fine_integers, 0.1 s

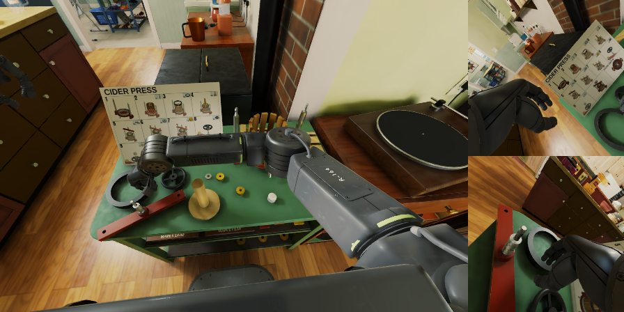R 408 239 56, -1 -1 -100, 28 96 -1, 28, tips 12 19 104, 17 59 105, 3 60 105, -11 60 102, -23 62 92. L 480 401 341, 0 0 -100, -98 20 0, 20, tips 12 -23 105, 20 -55 106, 5 -56 105, -8 -33 56, -18 -33 50. Base. Head -6 52. Camera 128 -5 540, 62 -6 -78, -10 -99 0
40772,23931,5646,-4407,-31049,108,2799,1245,1905,10411,1744,5939,10505,346,5989,10516,-1059,5988,10225,-2317,6173,9157,48048,40085,34128,19819,-24362,78,2004,1249,-2289,10454,1975,-5526,10566,513,-5580,10534,-847,-3343,5568,-1767,-3311,4982,0,0,0,-1009,8997

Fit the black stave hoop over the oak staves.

40765,26874,4458,-4281,-31162,-7,2785,1258,1886,10398,1741,5943,10503,417,5974,10513,-1061,5980,10227,-2310,6159,9157,48049,40021,34115,19814,-24361,86,2028,1256,-2297,10455,1952,-5450,10569,510,-5566,10537,-850,-3344,5563,-1742,-3312,4998,0,0,0,-1006,8997
